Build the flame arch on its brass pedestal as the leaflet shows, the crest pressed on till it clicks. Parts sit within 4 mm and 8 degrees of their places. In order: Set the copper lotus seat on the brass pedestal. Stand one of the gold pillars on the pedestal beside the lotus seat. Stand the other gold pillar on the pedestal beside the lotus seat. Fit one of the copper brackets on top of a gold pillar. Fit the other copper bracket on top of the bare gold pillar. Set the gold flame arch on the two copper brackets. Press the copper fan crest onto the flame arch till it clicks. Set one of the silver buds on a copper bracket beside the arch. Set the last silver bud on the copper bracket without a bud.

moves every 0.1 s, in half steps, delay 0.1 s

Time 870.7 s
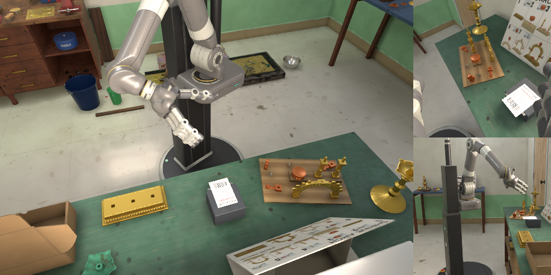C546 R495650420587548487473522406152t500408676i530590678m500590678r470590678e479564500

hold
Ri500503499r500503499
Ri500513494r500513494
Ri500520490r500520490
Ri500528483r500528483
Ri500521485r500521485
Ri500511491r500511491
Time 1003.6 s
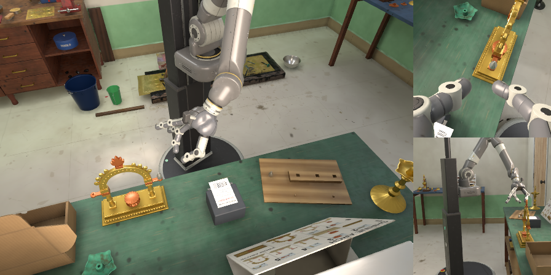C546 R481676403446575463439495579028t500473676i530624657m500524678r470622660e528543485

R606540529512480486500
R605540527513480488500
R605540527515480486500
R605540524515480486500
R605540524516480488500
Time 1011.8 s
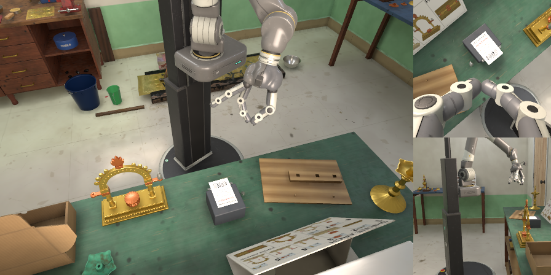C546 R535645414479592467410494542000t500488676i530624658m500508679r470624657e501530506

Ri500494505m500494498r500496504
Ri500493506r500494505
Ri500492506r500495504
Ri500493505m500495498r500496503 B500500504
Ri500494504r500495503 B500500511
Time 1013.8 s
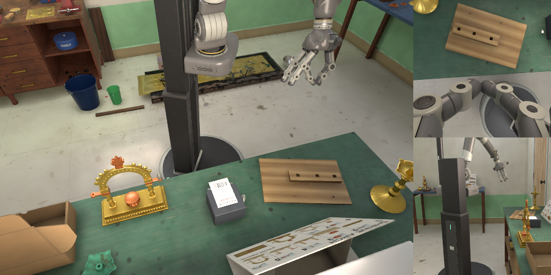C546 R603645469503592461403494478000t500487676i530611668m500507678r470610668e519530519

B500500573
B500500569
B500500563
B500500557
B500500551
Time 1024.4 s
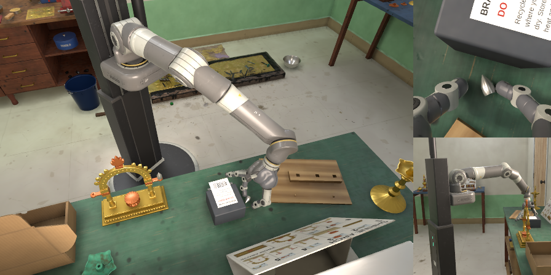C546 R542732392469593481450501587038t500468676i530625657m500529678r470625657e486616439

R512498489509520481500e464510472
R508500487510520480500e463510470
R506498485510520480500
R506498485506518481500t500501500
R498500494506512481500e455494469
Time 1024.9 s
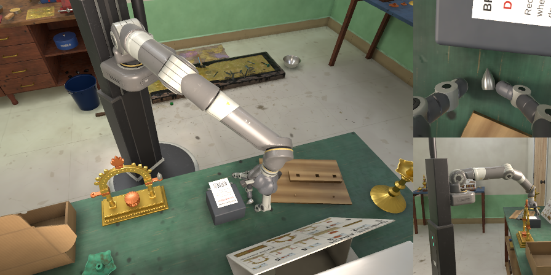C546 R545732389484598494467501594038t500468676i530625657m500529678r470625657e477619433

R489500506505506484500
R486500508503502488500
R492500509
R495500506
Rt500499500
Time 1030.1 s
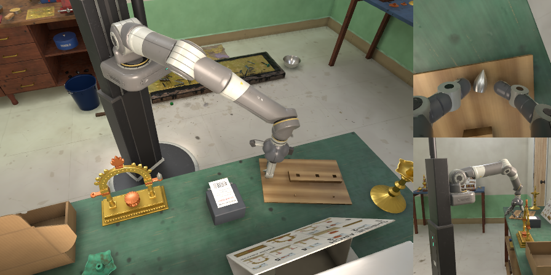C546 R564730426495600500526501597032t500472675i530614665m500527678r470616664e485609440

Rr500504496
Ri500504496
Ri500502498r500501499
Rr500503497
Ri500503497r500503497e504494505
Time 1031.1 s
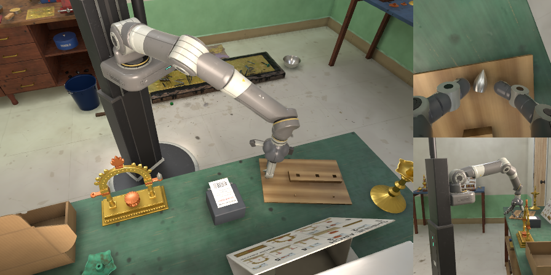C546 R564730426495600500526501597033t500471675i530622659m500527678r470623658e486607442

R497470500495502484500
R496486501495504476500e467446492
R493496500493504470500
R493498498491504467500
R494500502492506466500
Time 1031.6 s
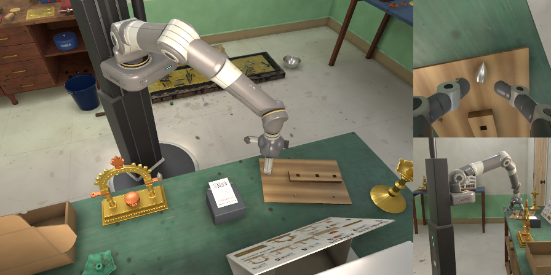C546 R564724426513599495529501596033t500471675i530622659m500527678r470623659e479593440

R495502504492506469500
R497500502495504476500
R497500502495502484500
R496504501495502486500
R498504504496502488500
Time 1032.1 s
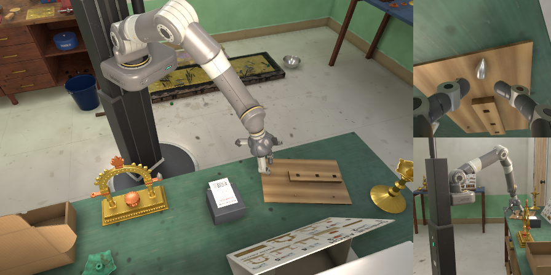C546 R563724426537592487533500594033t500471675i530622659m500527678r470623659e480581448

R498502504496502485500
R497500500495502484500e569490600
R500494497493502483500
R499498496493504483500
R497502500493504480500
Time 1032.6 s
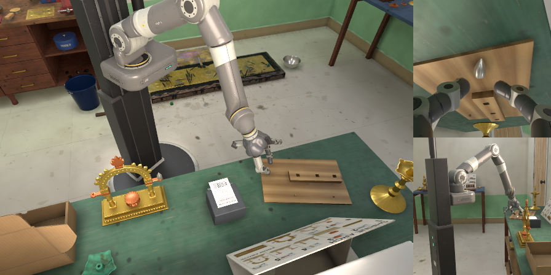C546 R563724427549585483535498594033t500471675i530622659m500527678r470623659e495577470

R497504502489504476500
R498504501488506474500
R497504500488506474500
R497508500491504477500
R497514502493502480500
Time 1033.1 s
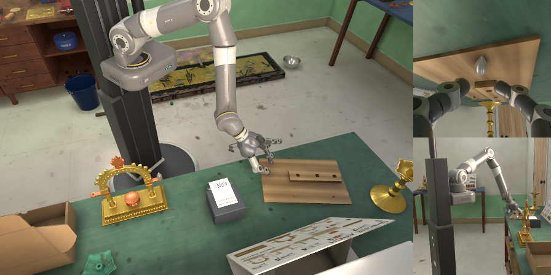C546 R562724426566571474539498592033t500471675i530622659m500527678r470623659e505585482

R497520502494502485500
R498524501496502491500
R498522501
R498512501
hold
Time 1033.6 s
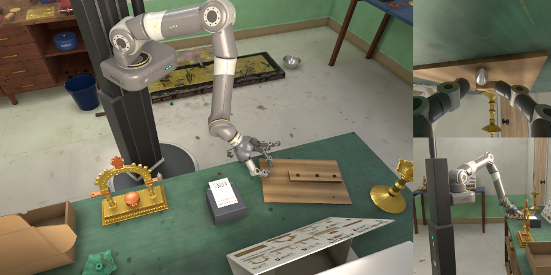C546 R562729426573562470540498592033t500471675i530622659m500527678r470623659e510594483

R500500500
hold
R500502500
R502504499500502500500
R502508499
R500508500
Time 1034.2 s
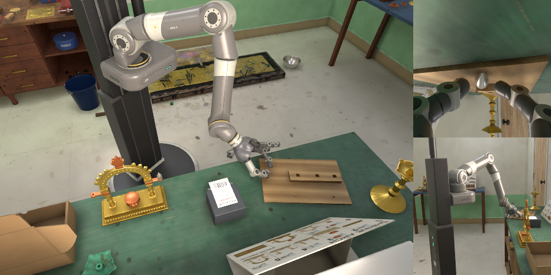C546 R562730426572562469541498591033t500471675i530622659m500527678r470623659e510595483

R499506498
hold
Rt500499501
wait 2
R498504501t500505501i500502498m500494501r500502498
Rt500511500m500489500
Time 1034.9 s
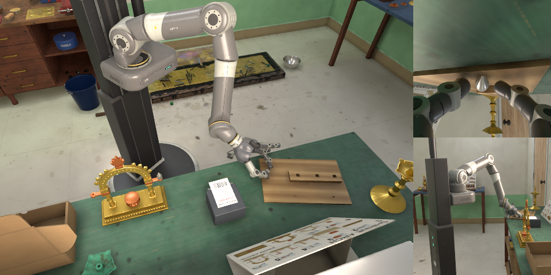C546 R562731426572561469541498591032t500472676i530622659m500527678r470623659e510596483

R498504501t500512500m500488500
Rt500504499m500496499r500502498
Rt500506498i500500499m500492497r500499500
Rt500509496i500497503m500486494r500496503
Rt500511496i500494505m500485494r500493505
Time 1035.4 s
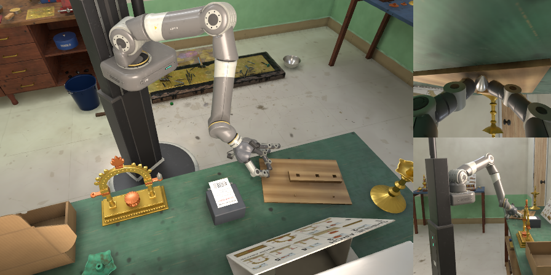C546 R562731426572561469541498591015t500479676i530619662m500517677r470619662e510596483

Rt500511496i500493505r500494504
Ri500492506r500496503
R498500501i500493505
R498496501i500492505r500501499
R499490498
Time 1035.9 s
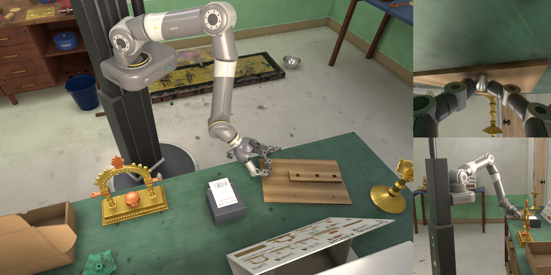C546 R562731427573562469541497591013t500480675i530613667m500516677r470608670e510596483

R500484500i500493504
R500476500t500509497i500492504m500489496
R500474500t500505498i500492504m500494498r500504498
R500484500t500504499i500494503m500495499r500505497
Ri500496502r500506496
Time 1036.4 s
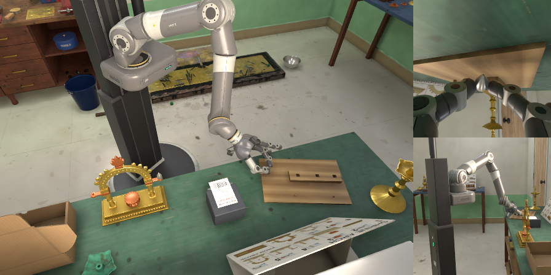C546 R562726426572562469541498591014t500480675i530601673m500517678r470605672e508591483

Ri500499501m500494498
Rm500493497r500502498
R499496498
R497480492502496503500
R494462485502492506500t500505499i500501499
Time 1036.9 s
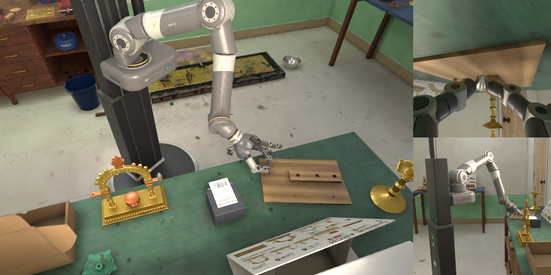C546 R562725426572562470541498591014t500480676i530599675m500517678r470605672e508590483

R489440476503486510500t500506498m500492497r500506496
R486428471502482513500t500505498m500493498e446426470
R479428465502476513500t500506498i500499500m500491497r500505496e440432462
R474434465504472515500t500507497i500497501m500490496r500503498e431436451
R470442463504470515500t500508497i500496502m500487495e427446442
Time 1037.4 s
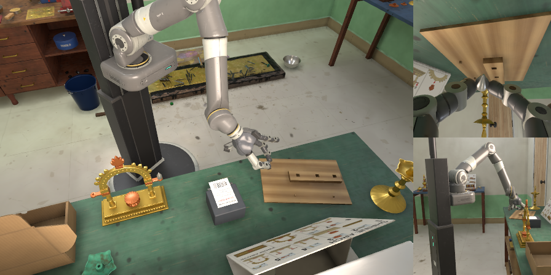C546 R558708419569570483525500597014t500480676i530599674m500517678r470606672e496574476

R465454463502468513500t500509496m500485494r500503498
R463464463501466512500t500510497i500498501m500484494e462484466
R460472463501462512500r500502499e479500471
R454478462501458512500i500499501
R447484459501456512500t500510496
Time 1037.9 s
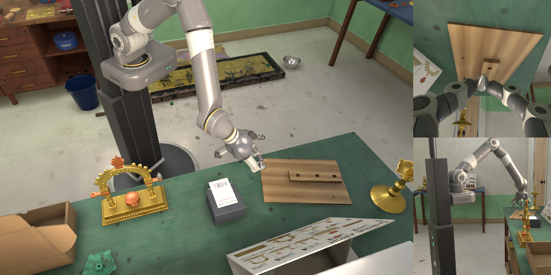C546 R547697410562578504492501600012t500481676i530595676m500517678r470607671e483566465

R446486458500456513500
R449488461498454511500
R450486462496454511500
R449488461496456511500
R449486461496456511500
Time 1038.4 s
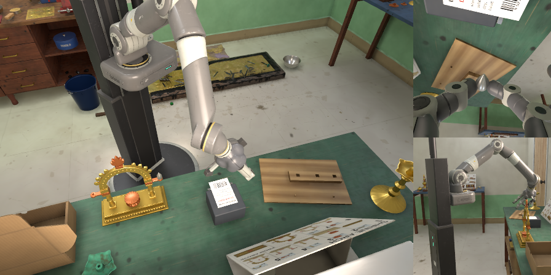C546 R532693399547585525451501587012t500481676i530595677m500517678r470608670e478570455

R447488462494456509500
R448486464494456509500
R447484465492456509500
R441484464490456507500
R435482466490456507500
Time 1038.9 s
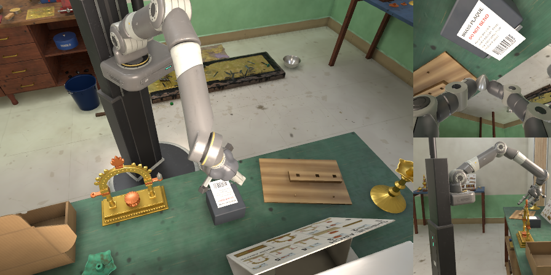C546 R517689389526590535420500560012t500481675i530595677m500517678r470608670e475576447

R429480468489458508500
R420476470488458507500
R414472471486458505500
R410470472484458505500
R405472473484460505500
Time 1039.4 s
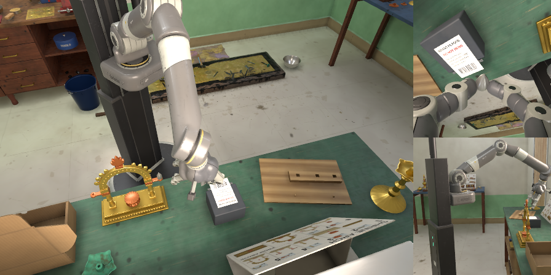C546 R494683380507595530403500522012t500481675i530595677m500517678r470608670e469573445

R407470475484460502500
R405470473484460502500
R404470474483460500500
R405472476484460499500
R405470476486460498500
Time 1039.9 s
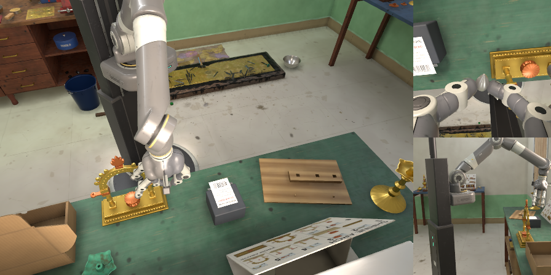C546 R467675373498599515401500483012t500481675i530595677m500517678r470608670e459561449

R402470475485460496500
R401470481484464495500
R400470489485466494500
R400470497487466492500
R399472505486468491500
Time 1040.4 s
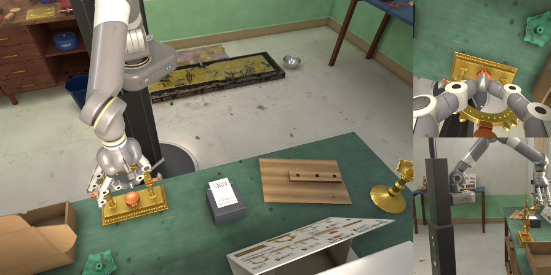C546 R440667368500600500414500448012t500481675i530595677m500517678r470608670e443551454

R398472513486472491500
R398470521487474490500
R399472522489476488500
R401474524489476488500
R401476524488474487500
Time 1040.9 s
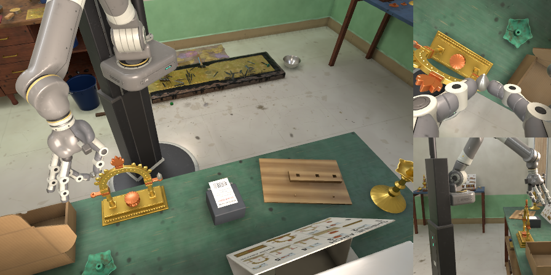C546 R412659372512599488431500427012t500481675i530595677m500517678r470608670e425542463

R402482523487472482500
R417498519486472478500
R435518513484472472500
R457536509483474467500
R475548506484478465500
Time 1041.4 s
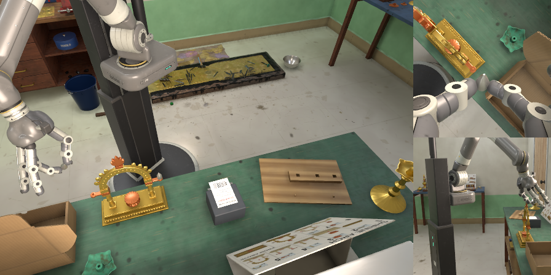C546 R390659378536591481453500412012t500481675i530595677m500517678r470608670e407542465

R491556504484478462500
R501562502486480461500e404566461
R507570500486482461500e403580460
R508574501487482460500t500509497m500483493
R515578504491484464500
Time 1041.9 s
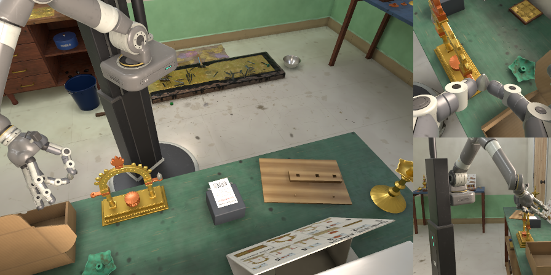C546 R389675378569569480472500404012t500481675i530595677m500517678r470608670e382557455

R521578505494486472500
R525570507497490482500
R525558507498496491500
R523542508
R518532507t500507498i500499500m500488495r500499500
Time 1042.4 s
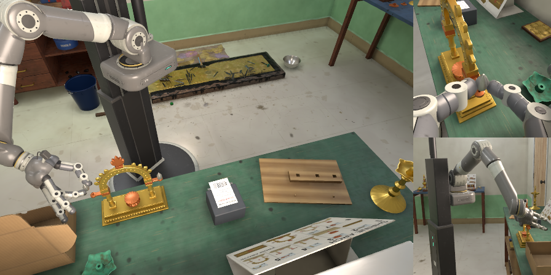C546 R395693380583553485482500402012t500481676i530595677m500517678r470608670e368579446

R511518504t500505498m500489496
Rt500504499i500501499m500492497r500499501
Ri500503498r500496502
Ri500504498m500493497r500497501
R500500500i500504498r500500499
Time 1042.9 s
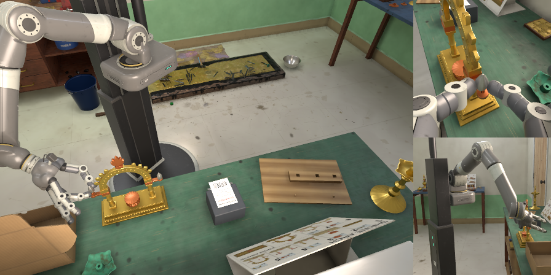C546 R397697380583554484481500402013t500480676i530596676m500517678r470605672e367581445

R499504498496500498500r500498501
R498508497492500499500i500502499r500496502
R496510498493500498500
R500510500
R500510500500500500500
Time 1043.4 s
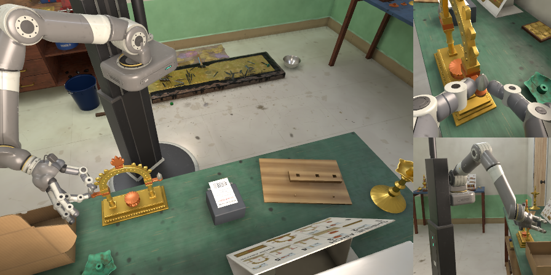C546 R397698380584552482482496402014t500480676i530599674m500517678r470601674e366583445

R500510500
R501510502
R501510502
R500506500
hold
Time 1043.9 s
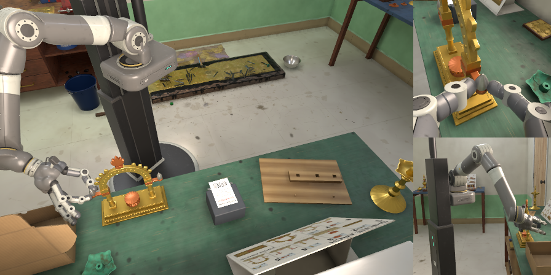C546 R397701380584552483482496402014t500480676i530599674m500517678r470600674e365585445

hold
Rt500504498i500501500m500494498
Rt500502499m500497499
Rt500499500i500499500m500501500
Rt500498500i500499500m500502500
Rt500497500m500503500
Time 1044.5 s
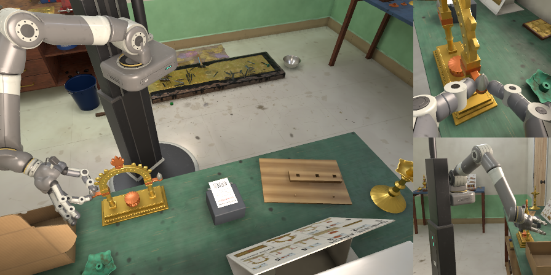C546 R397701380584552482482496402015t500479676i530600674m500517678r470600674e365586445

Rt500496500m500504500
Rt500494500i500511494m500506500r500510494
Ri500518489r500516490
Ri500519488r500516490
Ri500514490m500502500r500513491
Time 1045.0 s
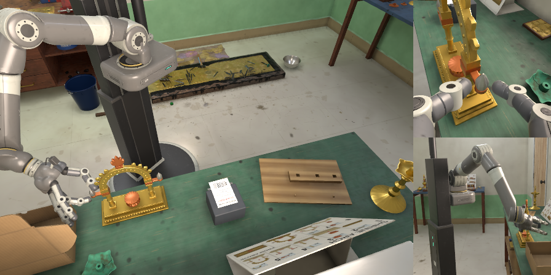C546 R397701380584552482482496402028t500473676i530612667m500524678r470611667e365586445

Ri500509493r500510492
hold
Ri500503497
Rr500502498
hold
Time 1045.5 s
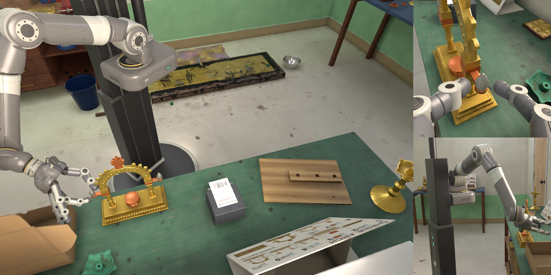C546 R397701380584552482482496402030t500472676i530624658m500525678r470624658e365586445

Rt500498499m500502500
R498496501t500489499m500511500
R498490501t500485500m500515500
R496482501m500512500
R494474502
R491466504
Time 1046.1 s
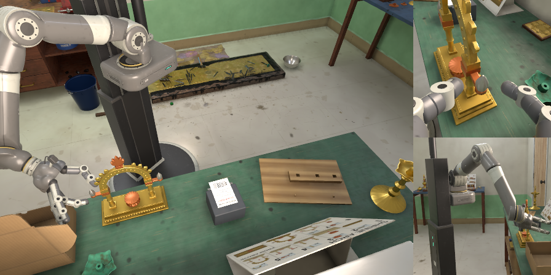C546 R396699380584552482482496402055t500460676i530624657m500538678r470624657e365584445

R489458508
R481448519
R475440531
R469434543
R464430552
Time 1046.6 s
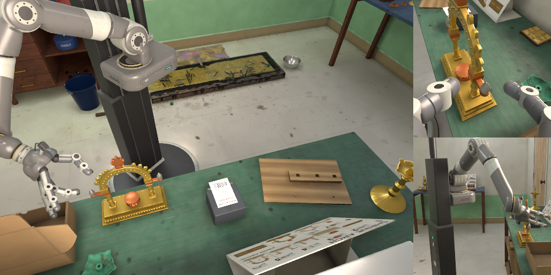C546 R392686384583552482481496402060t500457676i530624657m500540678r470624657e366574452

R466432552
R469438548e509458536
R474448542e517468520
R479458533e515476516
R485468524e506484515
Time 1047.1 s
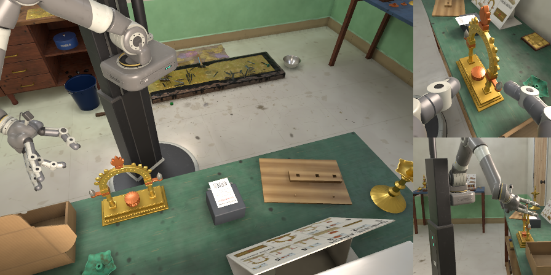C546 R383669398583553482481496402060t500457676i530624657m500540678r470625657e369561463

R487474520e508488507
R494486512e507494500
R500496503
hold
hold
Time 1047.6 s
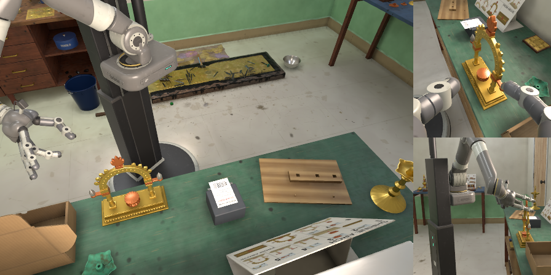C546 R380663402583552482481496402060t500457676i530624657m500540678r470625657e371557465

hold
hold
hold
hold
hold
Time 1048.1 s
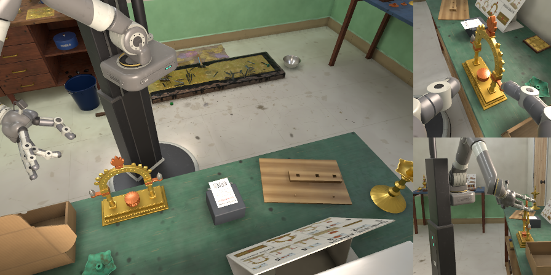C546 R380663402584552482482496402060t500457676i530624657m500540678r470625657e371557465

hold
hold
hold
